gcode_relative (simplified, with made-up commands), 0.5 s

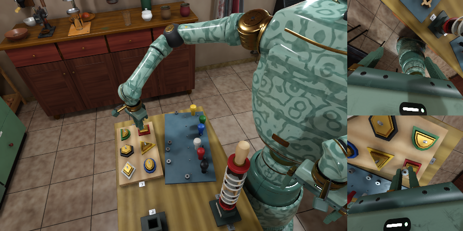R 422 -507 85, -1 1 -100, 9 -100 -1, 18. L 282 157 220, 4 0 -100, 0 -100 0, 110. Base. Camera 687 140 810, -42 -58 -70, -78 63 -6

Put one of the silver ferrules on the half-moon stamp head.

T1 G91 G1 X51.8 Y-50.7 Z-1.0 A0.0 B0.0 C0.0 S0.0
